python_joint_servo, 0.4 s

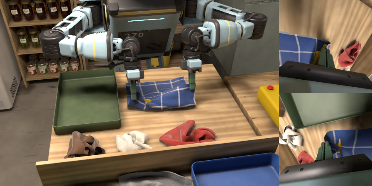R joints 121 32 -91 116 72 -88 -6, 502 -104 67, 34 -2 -94, -94 0 -34, 2. L joints 121 39 -87 119 74 -90 -10, 497 141 88, 32 0 -95, 95 0 32, 2. Torso joints 368. Base. Camera 1441 -201 832, -78 10 -62, 14 99 -1
right.servo_j([2.120, 0.560, -1.592, 2.023, 1.248, -1.536, -0.096])
right.gripper.move(0.002)
left.servo_j([2.113, 0.682, -1.514, 2.081, 1.296, -1.566, -0.180])
left.gripper.move(0.002)
torso.move(0.368)
base.move(0.000, 0.000, 0.000)

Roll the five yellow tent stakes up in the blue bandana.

right.servo_j([2.102, 0.575, -1.635, 2.155, 1.074, -1.543, 0.034])
right.gripper.move(0.001)
left.servo_j([2.073, 0.712, -1.561, 2.225, 1.106, -1.551, -0.055])
left.gripper.move(0.000)
